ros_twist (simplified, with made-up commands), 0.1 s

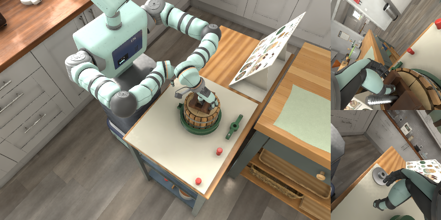R 327 102 94, 3 -1 -100, -1 100 -1, 49, tips 12 9 105, 20 70 105, 5 70 106. L 555 25 188, -6 15 -99, -97 -22 2, 25, tips 12 -21 105, 20 -58 105, 5 -58 105. Base. Camera 793 -448 1016, -37 35 -86, 75 65 -6

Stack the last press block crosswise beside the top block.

right_twist: {linear: {x: -0.011, y: 0.191, z: -0.061}, angular: {x: -0.01, y: 0.03, z: 0.73}}
right_gripper: {position: 0.049}
right_thumb: {thumb_x: 0.000, thumb_y: 0.000, thumb_z: 0.000}
right_index: {index_x: 0.000, index_y: 0.000, index_z: 0.000}
right_middle: {middle_x: 0.000, middle_y: 0.000, middle_z: 0.000}
left_twist: {linear: {x: 0.008, y: 0.001, z: 0.090}, angular: {x: 0.00, y: 0.00, z: 0.00}}
left_gripper: {position: 0.033}
left_thumb: {thumb_x: 0.000, thumb_y: 0.000, thumb_z: 0.000}
left_index: {index_x: 0.000, index_y: 0.000, index_z: 0.000}
left_middle: {middle_x: 0.000, middle_y: 0.000, middle_z: 0.000}
cmd_vel: {linear: {x: 0.000, y: 0.000}, angular: {z: 0.00}}
